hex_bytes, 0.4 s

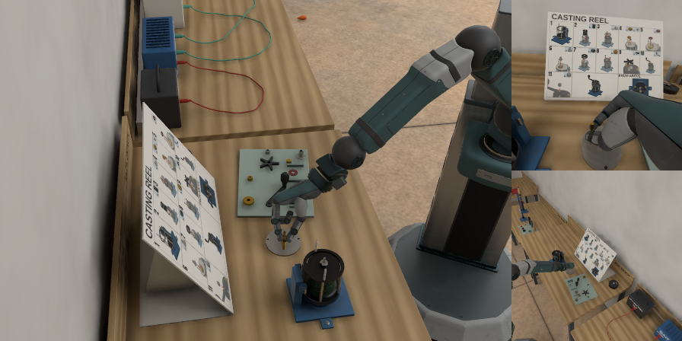R 68 924 821, -14 80 -59, -97 0 23, 0, tips 15 37 124, 16 55 125, 6 43 68. Base. Camera 969, 0 66 75, 100 0 0

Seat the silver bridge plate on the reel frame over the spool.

8117FF7E28297A67D7FFF8008377EB8037D77E98028027C8800800800
